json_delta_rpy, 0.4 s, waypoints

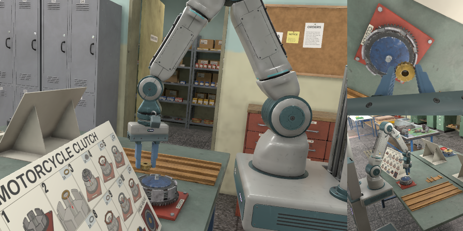R 443 37 119, 1 0 -100, 88 48 1, 35. Base. Camera 271 859 415, 12 -98 -17, -99 -13 8

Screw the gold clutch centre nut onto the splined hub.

{"arm": {"position": {"x": -36.2, "y": -0.9, "z": -6.0}, "rotation": {"roll": 0.1, "pitch": 0.2, "yaw": 5.6}, "grip": 0.00}}
